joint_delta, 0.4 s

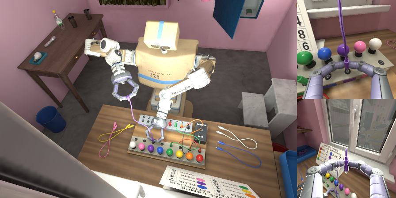R joints 146 27 -92 90 -49 -4 -133, 553 -62 451, 82 52 -23, 53 -85 -2, 5, tips 0 -11 130, 0 10 131. L joints 126 -5 -125 100 -50 -39 -88, 577 19 82, 87 -19 -46, -22 -98 -1, 5, tips 0 12 129, 0 -10 129. Torso joints 305. Base. Camera 963 190 1048, -56 -22 -80, -23 97 -10

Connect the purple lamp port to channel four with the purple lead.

R500500500500500500500495t500507496i500485490 L486494492498502480505495t500484489i500526480 B500500500
